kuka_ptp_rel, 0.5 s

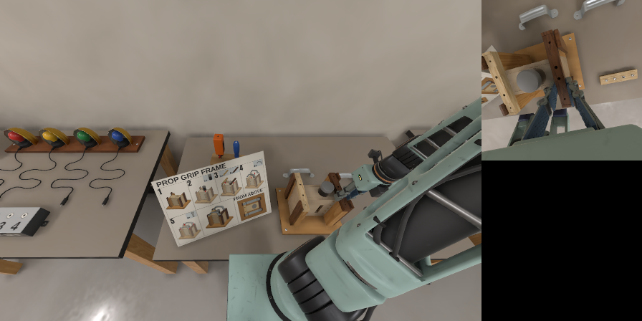R joints 61 18 12 129 11 34 -59, 302 -244 929, 13 11 -98, 2 -99 -11, 22. Torso joints 369. Base. Head 0 50. Camera -3 135 1501, 64 0 -77, 0 -100 0

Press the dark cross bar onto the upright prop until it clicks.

PTP_REL {A1 -0.32, A2 -0.03, A3 -0.08, A4 0.37, A5 -0.32, A6 -0.82, A7 0.31}
GRIP(32.0)
